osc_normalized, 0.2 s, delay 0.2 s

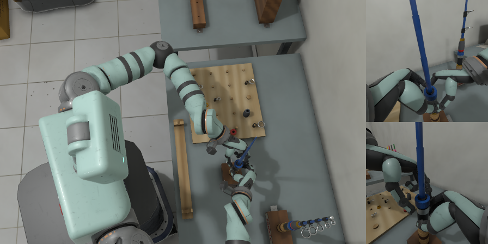R 488 -102 151, -8 70 -71, 99 12 0, 20, tips 13 23 104, 18 55 105, 3 55 106. L 485 -96 195, -13 -56 -82, -98 22 1, 21, tips 13 -16 104, 12 -63 106, 5 -36 63. Base. Camera 225 -274 1305, 12 32 -94, 93 -37 0

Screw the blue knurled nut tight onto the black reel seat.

[0.000, -0.002, 0.000, 0.000, 0.000, 0.000, 0.88, 0.000, 0.000, 0.000, 0.000, 0.000, 0.000, 0.000, 0.000, 0.000, -0.001, 0.000, 0.004, 0.000, -0.004, 0.278, 0.70, 0.000, -0.006, 0.000, 0.000, 0.019, 0.000, 0.000, 0.000, 0.000, 0.000, 0.000, 0.000]
